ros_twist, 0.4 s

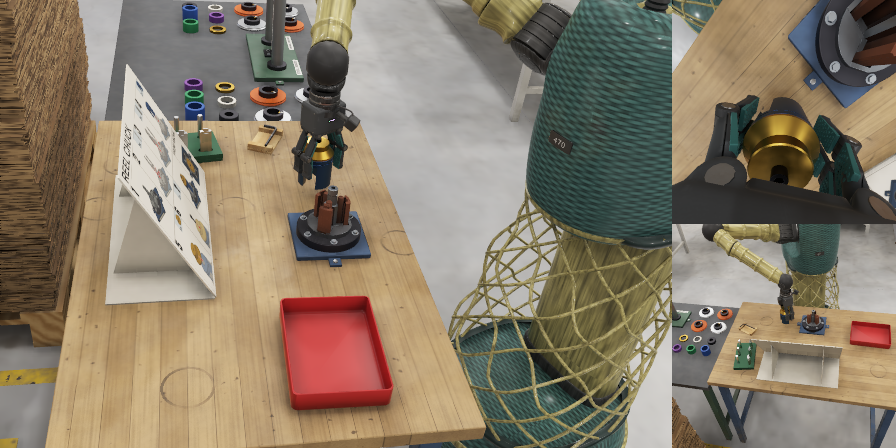R 593 -289 83, 0 1 -100, 98 17 0, 72. Camera 1306 866 906, -45 -67 -58, -86 50 10

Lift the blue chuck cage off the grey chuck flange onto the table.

twist: {linear: {x: -0.007, y: -0.018, z: -0.075}, angular: {x: 0.00, y: 0.00, z: 0.00}}
gripper: {position: 0.063}
